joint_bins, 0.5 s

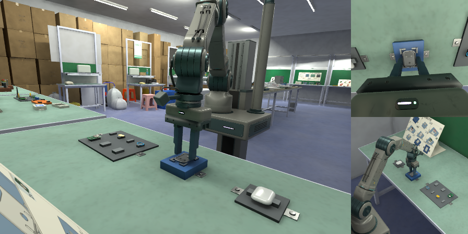R joints -22 44 4 86 -4 50 24, 594 237 45, 1 -1 -100, 5 -100 1, 37. Torso joints 466. Camera 954 540 240, -71 -67 -22, -69 72 3

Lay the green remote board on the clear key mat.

156 117 128 133 129 133 98 85 128
